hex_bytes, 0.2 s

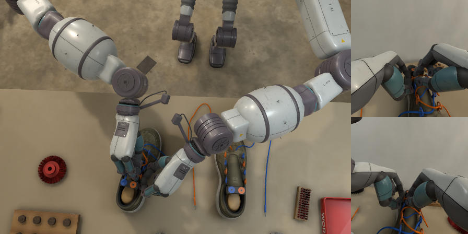R -126 899 90, 13 78 -61, -37 -53 -76, 0, tips 20 49 153, 25 68 156, 9 56 79. L -102 924 72, -67 74 -3, 22 24 95, 0, tips 24 -49 133, 28 -65 136, 9 -55 80. Base. Camera 1023, -1 96 27, 100 1 0

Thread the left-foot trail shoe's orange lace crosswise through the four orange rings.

800800800800800800FFF80080080080080080080080080080A8077F4800800800FFF8008008008008008008007F17FB800800800
